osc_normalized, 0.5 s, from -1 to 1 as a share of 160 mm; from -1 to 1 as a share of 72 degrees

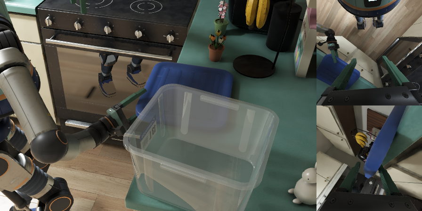R 447 -312 18, 96 11 25, 27 -27 -93, 54. L 346 -33 270, 0 0 -100, 0 100 0, 80. Camera -68 -1200 807, 42 66 -62, 85 -52 2

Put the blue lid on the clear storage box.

[0.061, 0.011, 0.022, 0.000, 0.000, 0.000, -0.36, 0.000, 0.000, 0.000, 0.000, 0.000, 0.000, -1.00]
